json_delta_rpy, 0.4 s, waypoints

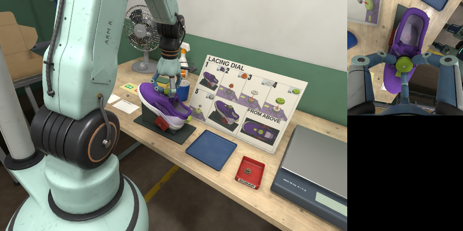R 407 99 174, 0 0 -100, -99 12 0, 38, tips 0 -29 132, 23 13 132, -24 12 132. Base. Camera -149 -314 572, 67 45 -59, 60 -80 6

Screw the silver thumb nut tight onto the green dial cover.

{"arm": {"position": {"x": 0.0, "y": 0.0, "z": 10.0}, "grip": 0.31, "thumb": {"thumb_x": 0.0, "thumb_y": -1.1, "thumb_z": 1.0}, "index": {"index_x": 3.2, "index_y": 2.1, "index_z": 0.0}, "middle": {"middle_x": -2.5, "middle_y": 2.1, "middle_z": 0.9}}}
